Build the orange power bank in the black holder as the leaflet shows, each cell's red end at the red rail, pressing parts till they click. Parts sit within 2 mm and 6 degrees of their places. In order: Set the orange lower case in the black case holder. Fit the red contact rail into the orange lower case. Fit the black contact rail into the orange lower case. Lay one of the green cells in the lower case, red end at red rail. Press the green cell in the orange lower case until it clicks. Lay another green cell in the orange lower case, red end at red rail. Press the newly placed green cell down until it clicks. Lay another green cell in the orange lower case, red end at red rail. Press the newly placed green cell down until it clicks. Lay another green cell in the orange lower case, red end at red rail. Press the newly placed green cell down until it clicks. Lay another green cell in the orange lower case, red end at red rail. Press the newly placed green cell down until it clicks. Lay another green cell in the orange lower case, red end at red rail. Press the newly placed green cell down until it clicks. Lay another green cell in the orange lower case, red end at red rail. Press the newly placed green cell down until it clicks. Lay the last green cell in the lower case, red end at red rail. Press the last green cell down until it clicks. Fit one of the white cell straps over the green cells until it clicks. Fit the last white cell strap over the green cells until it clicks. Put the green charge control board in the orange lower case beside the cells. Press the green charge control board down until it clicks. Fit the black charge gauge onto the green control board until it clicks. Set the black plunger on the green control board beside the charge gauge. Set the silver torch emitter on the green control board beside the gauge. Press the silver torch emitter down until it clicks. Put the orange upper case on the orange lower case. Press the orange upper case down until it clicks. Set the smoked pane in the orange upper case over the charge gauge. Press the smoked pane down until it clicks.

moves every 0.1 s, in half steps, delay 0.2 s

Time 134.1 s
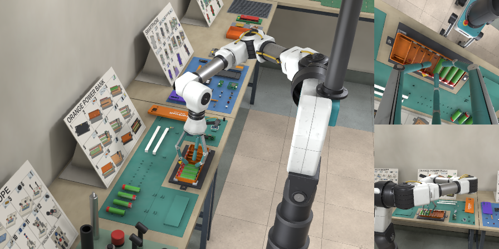C533 R522796641499600499470499405032t500477700i521511698m482510698e575703709

hold
R501516502t500498499i501502503m494505503
R501504502i502502504m493505503
R496492498t500499500i503502504m492505503
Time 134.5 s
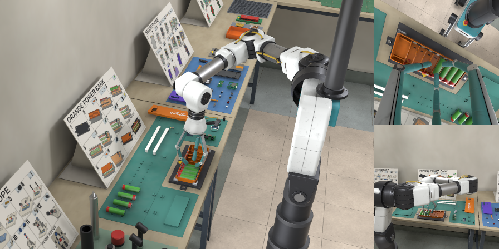C533 R522796641499600499470499405032t500476700i520512698m482510698e575703709

R480482487i504502503
R457480470m495503501
R429482449i501500499m502499499
R407488433i499499498m504498498
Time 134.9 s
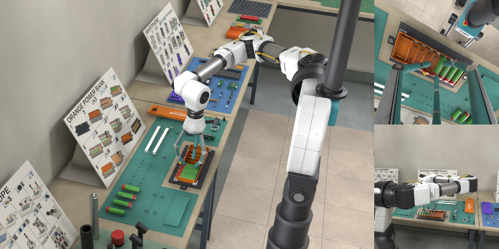C533 R519794640500600500470500405042t500475700i523514702m474515701e572703708

R391494422500498500500m504497498e394504430
R384496420500496500500e395506421
R381496419m501499500
R382498421
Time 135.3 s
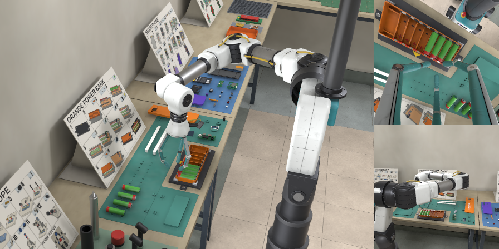C533 R501793628501600500471500404037t500475700i522513700m478513699e554704696

R385498421500498503500
R391498425
R401498432
R417500443501498502500
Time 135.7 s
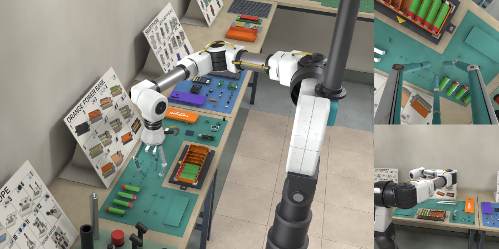C533 R480793614501600500472500404037t500475700i522513700m478512699e538706680

R437506457
R459512469
R480510483
hold
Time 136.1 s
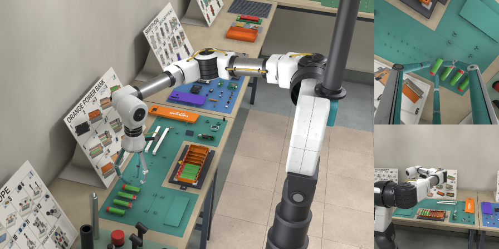C533 R468794606501600500473501404037t500475700i522513700m478512699e531707667

hold
hold
hold
hold
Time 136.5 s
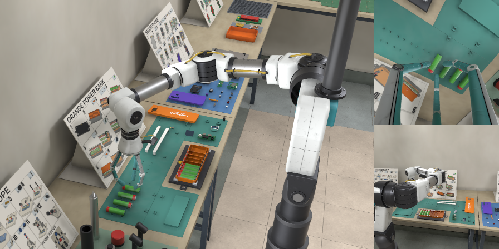C533 R467795605500600500473500404037t500475700i522513700m478512699e530707666

hold
R502512499500498503500
R502526499
R502534499
R500528497500498500500
R502520496
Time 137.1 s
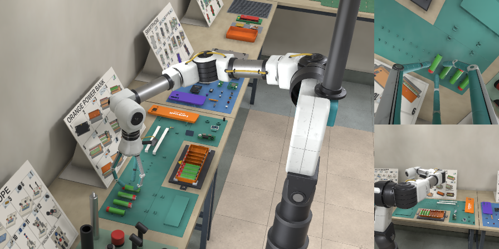C533 R467797605499600500474500404037t500475700i522513700m478512699e531709666

R502514496t500503500i497498500m502499500
Rt500509500i492495500m507496500
R502502499t500503500i498499500m502499500
Rt500511496i486491495m514492495
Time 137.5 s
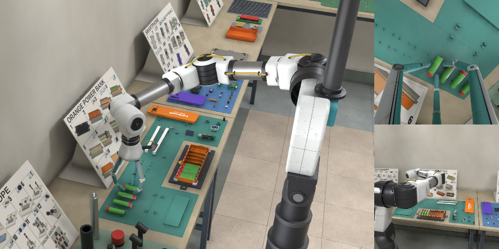C533 R467801605499600500475500403033t500477700i520512700m480512699e531711665

Rt500525490i469482485m531482486
Rt500539482i454473472m545474473
Rt500540480i462473473m538474474
Rt500541481i462472474m538473474
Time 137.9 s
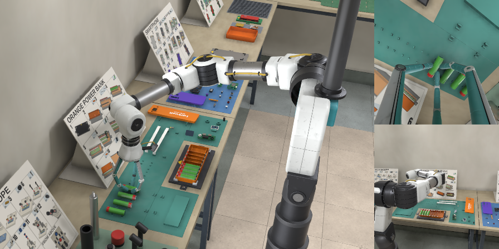C533 R467802605499600500475500403010t500483698i504508696m495508695e531711665

hold
hold
R503478498i462471473
R508458501498500501500
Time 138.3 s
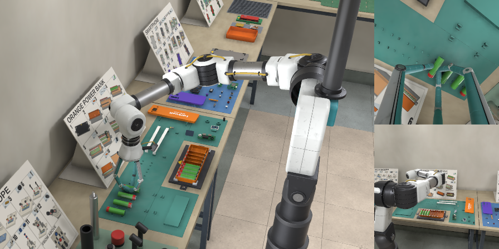C533 R467801605499600500475500403010t500485697i503509696m496509695e531711665

R529442518496500501500
R555444536494500502500
R582462558491500502500
R597480569491500502500
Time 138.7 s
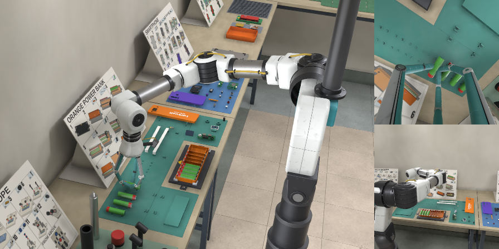C533 R469795607499600498475498403010t500485697i503509696m496509695e534708672

R607494575491500502500
R608498574491500502500e600494602
R610498572490500500500
R611498574490500500500
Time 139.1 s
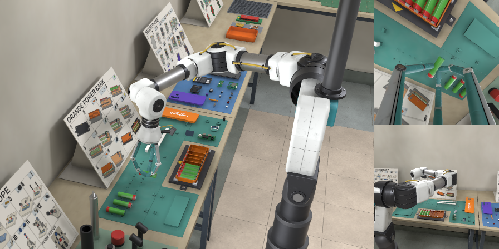C533 R485792619497600493475492404010t500485697i503509696m496509695e549707691

R611500574490500500500
R608500574491500502500
R601500567491500502500
R590500560493500500500
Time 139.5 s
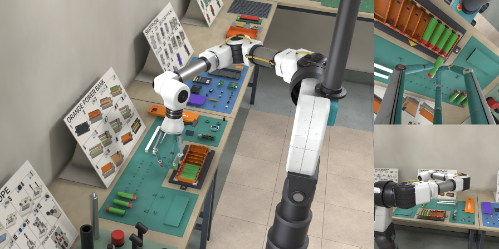C533 R504792632495599487475486404010t500485697i503509696m496509695e571705707

R572502546493500500500
R553504533
R530504517497500500500
R513500508
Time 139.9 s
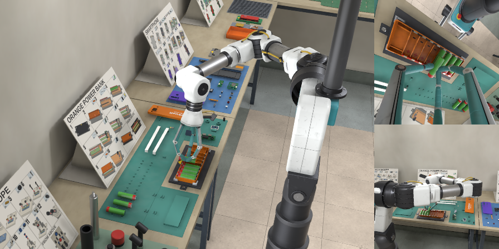C533 R519792642494598482475481405010t500485697i503509696m496509695e589704714

hold
hold
R500498497
hold
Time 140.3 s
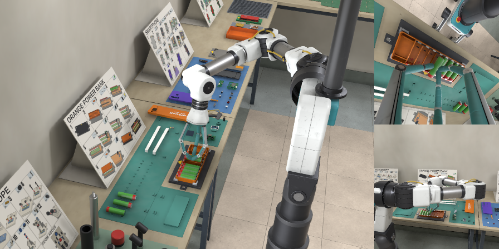C533 R522793644494598481475481405010t500485697i503509696m496509695e591704715

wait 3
R502506496
R504514495500498500500
R505516496
R503514498
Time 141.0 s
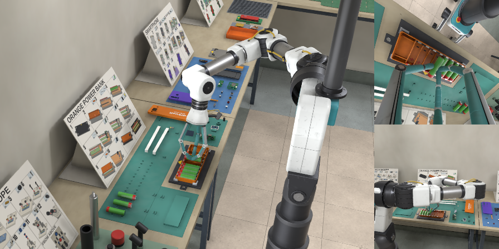C533 R522794644494598482475481405010t500485697i503509696m496509695e590704715

R502512496501500502500
R502512496t500530488i471477482m530478482
R501506494t500510496i489492495m511492495
R500500493t500499500i501500500m499500500
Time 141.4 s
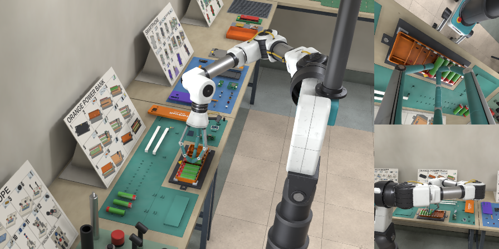C533 R522797644494598482476481405010t500485697i503509696m496509695e590705714

Rt500499500i501501500m499501500
Rt500499500i501501500m499501500
Rt500499500i502501500m499501500
Rt500497500i502502500m498502500
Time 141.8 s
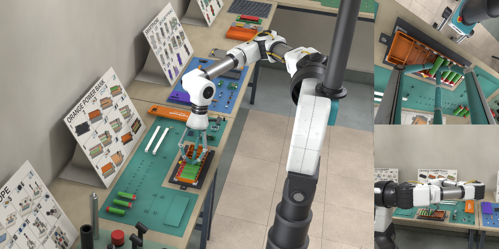C533 R522797643494598482475481405013t500483697i505509696m494510696e590705714

Rt500498500i503502500m497502500
Rt500501500i503502501
R502494496508500497500i503502501m497502501
R502484493526500491500i503502501e444488485
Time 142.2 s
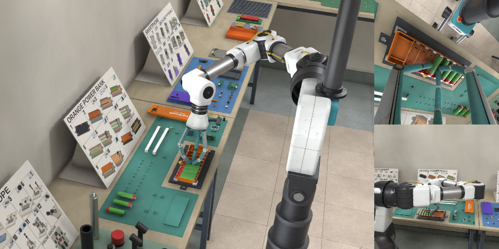C533 R522797643494598482476481405017t500481697i507511696m492511696e590705714

R500478497538500487500m499500500
R502480509531500491500t500498501i506501501m496500501
R504494519516500495500t500496502i508500502m493500502
R509508518i508499502m493500502
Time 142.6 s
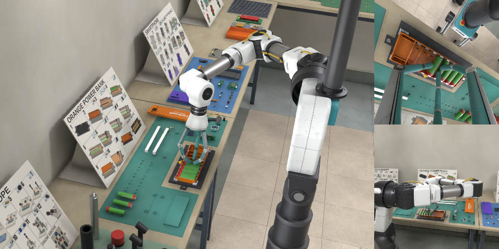C533 R522795644499600496475496403020t500482697i510513697m490512696e579704711

R507518510t500497501i505499502m495500502
R501520502i503500501m497500501
R502520499m497500501
Rt500499500i503501502m496501502
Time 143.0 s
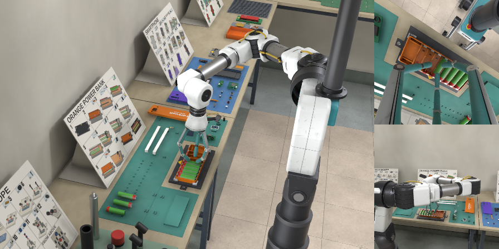C533 R523796647500600499475499403030t500478699i518511698m483511698e580704712

hold
R501518502m495502503
Ri504503503
Ri504503504m494503504
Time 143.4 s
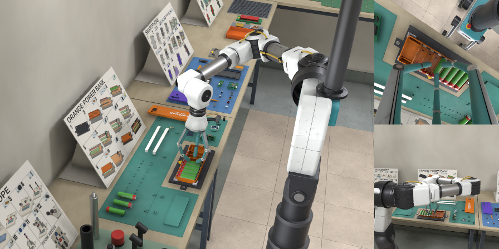C533 R523796646500600499475499403030t500477699i518510697m483510697e581704712

Rt500498500i507505504m491504504
R503508500i508505504m490505504
R502496499t500498500i509506504m488505504
R486486485i510505504m487505504
R466478465i510504504
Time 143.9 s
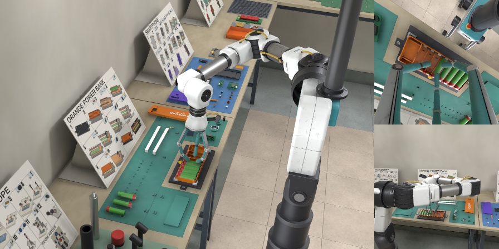C533 R523796647500600499475499403034t500475699i519512699m481512699e581704712

R433480438
R406484413i497498498m504499498e388506442
R388492399i494497497m507497498
R380496390
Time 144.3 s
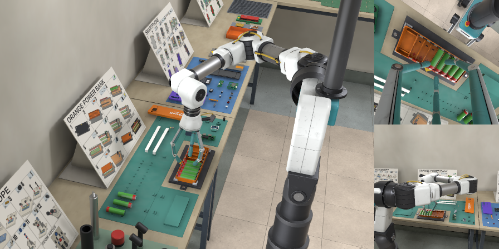C533 R513793639500600500475500403047t500474699i527515702m472515701e568705706

R380498390
R381498389
R380496390
R381496392
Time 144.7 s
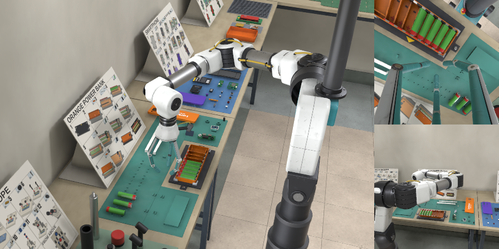C533 R492793620501600500475500403039t500474699i523513700m477513700e546707688

R388498399
R401500409
R422504426
R443510448
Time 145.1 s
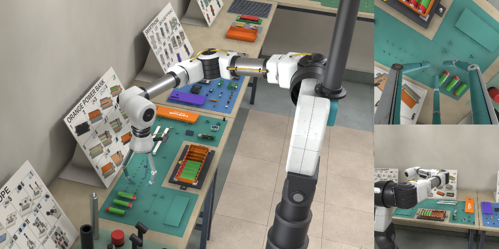C533 R472793602501600500475500403039t500474699i523513700m477513700e531709667

R467510470
R486506485500498503500
hold
hold
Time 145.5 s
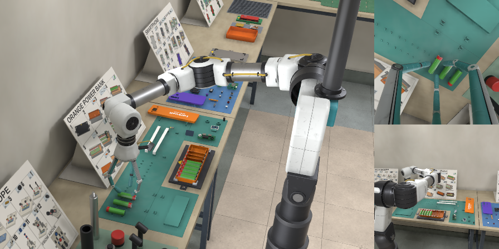C533 R464794595501600500475500403039t500474699i523513700m477513700e527709657

hold
hold
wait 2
R499514498501504502500
R499528498
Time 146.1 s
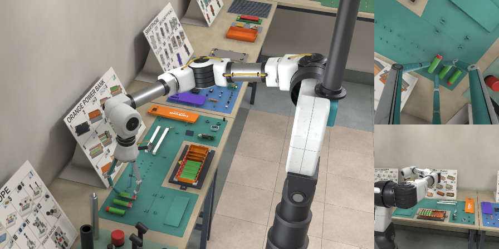C533 R464794595500600500476500403039t500474699i523513700m477513700e527709658

R499534498502504499500
R500528497
R500520497500502500500
R502514499t500502500i497498500m504498499
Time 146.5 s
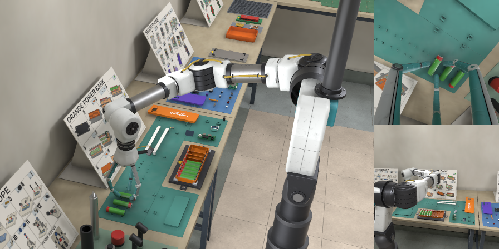C533 R464800595500600500474500403039t500474699i523513700m477513700e527712656

Rt500508500i492496500m509496499
Rt500511500i489494500m511494500
Rt500503500i495497499m504497499
Rt500516494i480488491m520488491
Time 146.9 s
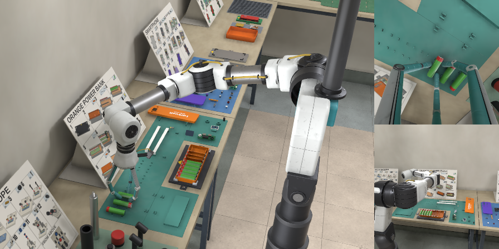C533 R464802595500600500473500404024t500481700i515509700m485509700e527713656

Rt500532486i464478479m537478479
Rt500542479i457472472m543472472
Rt500539481i462473474m537473474
Rt500540481i461472473m538472473
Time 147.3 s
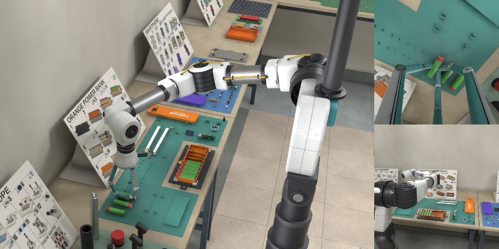C533 R464802595500600500473500404010t500484698i504508695m496508695e527713656

hold
hold
R503478498500488500500
R507460502498474501500
R522444516498448501500
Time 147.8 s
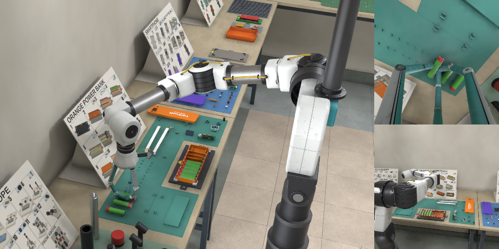C533 R464801595500600500475500403009t500484697i503508695m497508695e527713656

R541446534497424502500
R559460551495404504500
R573480563495394504500
R577492569495392504500
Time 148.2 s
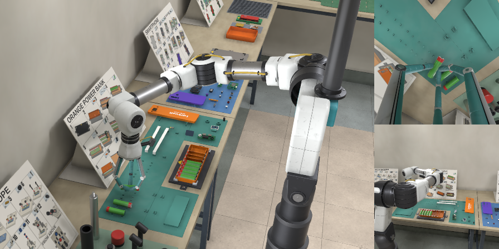C533 R469792600499600498515498401009t500485697i503508695m497508695e531708666

R579496568496390505500e564488595
R579498568496390505500e569486591
R580498570496390508500
R580498570496390508500
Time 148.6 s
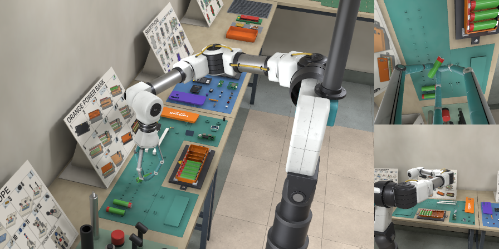C533 R483792612497600494572498431009t500485697i503508695m497508695e542706683

R580498570497390510500
R580498570498390511500
R579498568497390512500
R579498568498390514500
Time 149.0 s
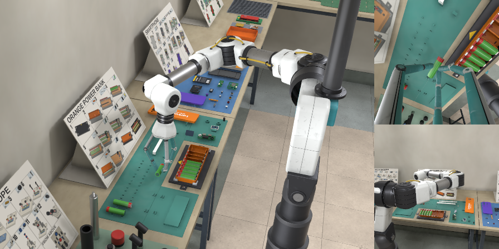C533 R496792625496599490599503490009t500485697i503508695m497508695e556704698

R579498568498390514500e605484563
R579498568499392516500e608480556
R577498569499392516500e611480551
R574498565499398516500e608480544
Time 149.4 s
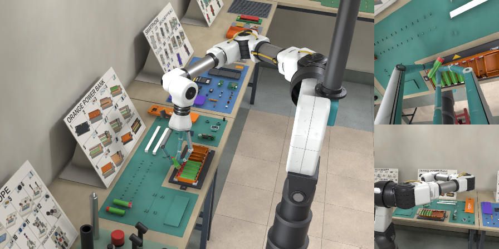C533 R511792639495599486579513560009t500485697i503508695m497508695e574702709

R567498559499406516500
R555502546500424513500
R541504534500442510500
R523504518501466504500
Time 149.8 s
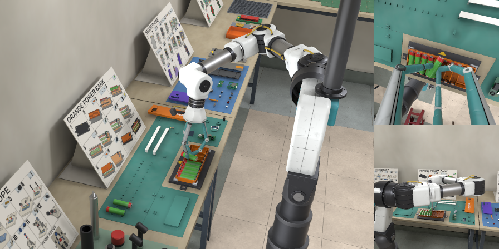C533 R521792648495598483540518590009t500485697i503508695m497508695e591699716

hold
R503498498500496500500
hold
hold
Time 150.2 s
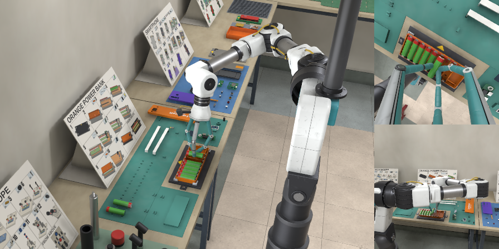C533 R524793651495598482526519595009t500485697i503508695m497508695e595699717

hold
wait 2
R500510497
R500520497
R500522497
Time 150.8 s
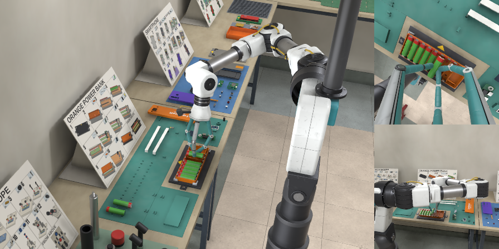C533 R524793650495598482526519595009t500485697i503508695m497508695e595699717

R500514497
R500510497
R502510499t500539482i462472474m538472474
R501508502t500529488i473479484m527479484
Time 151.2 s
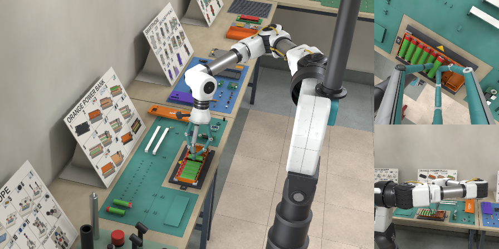C533 R524797650495598482526519595009t500485697i503508695m497508695e594700716

Rt500509498i497492498m503492498
R503498500t500494502i514502504m486502504
Rt500492502i517504504m482504504
Rt500492502i519504504m481504504
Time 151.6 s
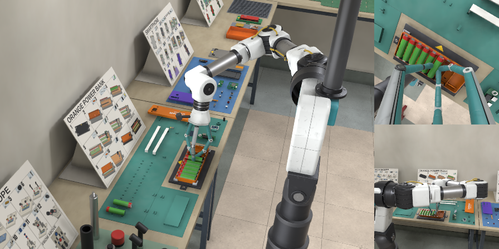C533 R524798651495598482526519595013t500483698i506509697m494509696e595700716

Rt500492501i513504502m487504502
Ri502501500m498501500
Rt500492502i497499500m501500500
R500492490509498498500t500491502i497499499
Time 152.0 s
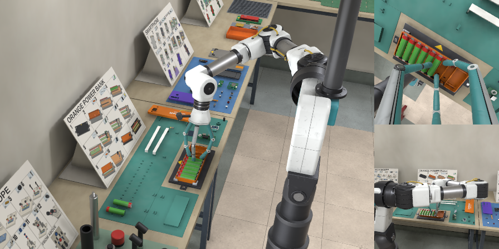C533 R524798651495598482526519595035t500480698i524513700m478512700e595700716

R498480484527498492500
R494474472537498489500t500491502i499500500m501500500
R488480461530500493500t500492502
R489494463t500499500
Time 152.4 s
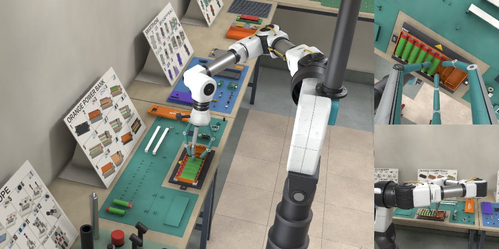C533 R524796651498600493526507596037t500473700i521512699m479512700e587700714

R496510478t500505499
R501518492t500506499
R502520499
R502522499
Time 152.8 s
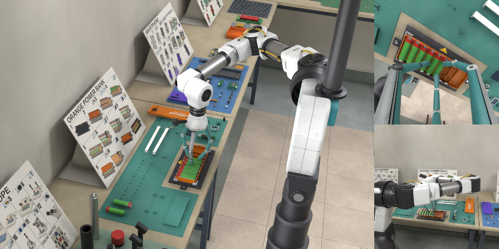C533 R523795646500600500526500596036t500475700i521512699m479512699e579701712

R500522500m501499501
hold
hold
R502508499t500497500i503502502m500501502
